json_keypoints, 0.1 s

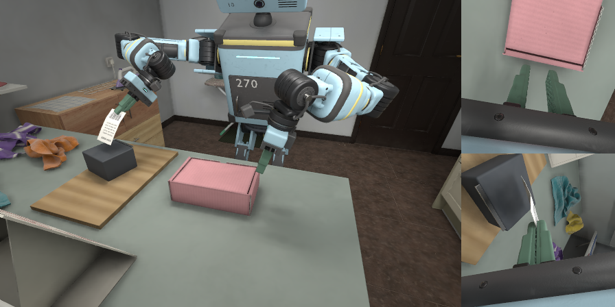R 528 -365 1051, 66 -44 -61, 61 -15 78, 0. L 589 124 978, 3 -29 -96, -100 -6 -1, 23. Base. Camera 1102 215 1305, -82 -28 -49, -32 95 -1
{"right": {"points": [448.0, -312.4, 1123.9, 521.5, -363.5, 1043.4, 533.7, -366.5, 1059.0]}, "left": {"points": [585.5, 158.4, 1093.4, 567.1, 122.9, 978.3, 610.2, 125.3, 978.7]}, "base": [0.0, 0.0, 0.000]}

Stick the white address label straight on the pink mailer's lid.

{"right": {"points": [449.9, -313.0, 1131.1, 521.6, -363.5, 1048.5, 534.1, -366.7, 1063.8]}, "left": {"points": [590.6, 168.0, 1094.2, 571.7, 130.3, 979.8, 614.8, 132.8, 980.0]}, "base": [0.1, -0.1, 0.000]}
